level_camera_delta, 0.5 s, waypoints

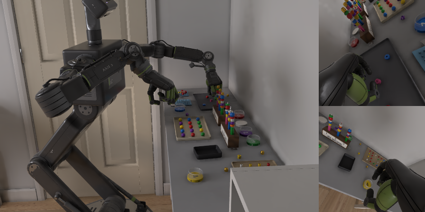R 0 421 1181, 0 100 1, 100 0 -8, 13, tips 17 27 106, 18 67 107, 7 44 74, -10 40 66, -21 39 60. L 268 625 1884, 1 100 0, -21 0 98, 7, tips 18 -31 106, 18 -63 107, 6 -43 74, -10 -40 66, -21 -40 59. Base. Camera 660, -1 34 94, 100 4 0

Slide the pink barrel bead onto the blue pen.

R500500500500500500501t500499500i500500500m500500500r500501500l500500500 L499531501500500500501t500500500i500500500m500500500r500500500l499500499 B500500500
